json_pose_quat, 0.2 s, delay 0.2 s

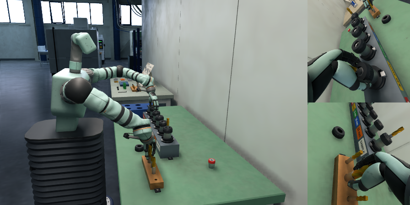R 410 -398 67, 0 0 -100, 61 79 0, 25, tips 13 17 105, 20 56 105, 6 55 106. L 527 109 139, 0 1 -100, -36 93 1, 44, tips 15 -10 104, 20 -67 105, 5 -67 105. Camera 240 -1313 576, 19 95 -26, 98 -20 1
{"right": {"position": [0.410, -0.398, 0.067], "rotation": [0.002, 0.323, 0.946, 0.002], "gripper": 0.025, "thumb": [0.013, 0.017, 0.105], "index": [0.020, 0.056, 0.105], "middle": [0.006, 0.055, 0.106]}, "left": {"position": [0.527, 0.109, 0.139], "rotation": [0.002, -0.181, 0.984, 0.003], "gripper": 0.044, "thumb": [0.015, -0.010, 0.104], "index": [0.020, -0.067, 0.105], "middle": [0.005, -0.067, 0.105]}}

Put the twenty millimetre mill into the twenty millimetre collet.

{"right": {"position": [0.410, -0.398, 0.066], "gripper": 0.000, "thumb": [0.013, 0.025, 0.105], "index": [0.020, 0.047, 0.106], "middle": [0.006, 0.045, 0.106]}, "left": {"position": [0.528, 0.108, 0.140], "rotation": [-0.002, 0.186, 0.983, 0.002], "gripper": 0.029, "thumb": [0.011, -0.024, 0.102], "index": [0.019, -0.058, 0.104], "middle": [0.005, -0.059, 0.104]}}
